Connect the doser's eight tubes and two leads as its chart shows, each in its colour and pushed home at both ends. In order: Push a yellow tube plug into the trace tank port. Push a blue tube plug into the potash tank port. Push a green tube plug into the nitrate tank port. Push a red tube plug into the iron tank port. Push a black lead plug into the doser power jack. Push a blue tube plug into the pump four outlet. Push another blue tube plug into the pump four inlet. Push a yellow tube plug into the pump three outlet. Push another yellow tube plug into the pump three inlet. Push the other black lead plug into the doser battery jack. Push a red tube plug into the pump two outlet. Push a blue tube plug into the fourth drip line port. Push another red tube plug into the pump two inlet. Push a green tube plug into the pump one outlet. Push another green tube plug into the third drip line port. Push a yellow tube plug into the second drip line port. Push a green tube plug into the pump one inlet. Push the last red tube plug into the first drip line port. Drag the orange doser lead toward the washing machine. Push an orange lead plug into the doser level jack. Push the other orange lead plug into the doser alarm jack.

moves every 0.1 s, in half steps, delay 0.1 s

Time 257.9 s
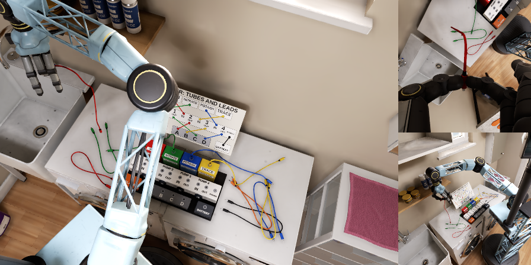C562 R379706421500600499524500403003t500485658i530595677m500512661r470595676e477658363

hold
hold
hold
hold
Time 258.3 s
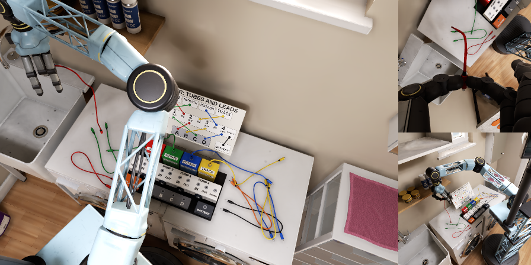C562 R379706421500600499524500403003t500485658i530595677m500512661r470595676e477658363

hold
hold
hold
hold
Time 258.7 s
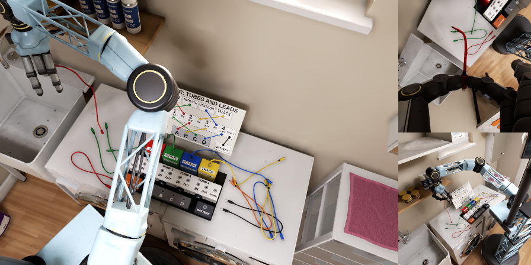C562 R379706421500600499524500403003t500485658i530595677m500512661r470595676e477658363

Rm500477486
hold
hold
hold
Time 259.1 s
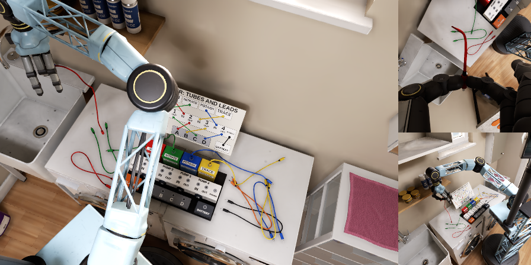C562 R379706421500600499524500403003t500485658i530595677m500512661r470595676e477658363

hold
hold
hold
hold
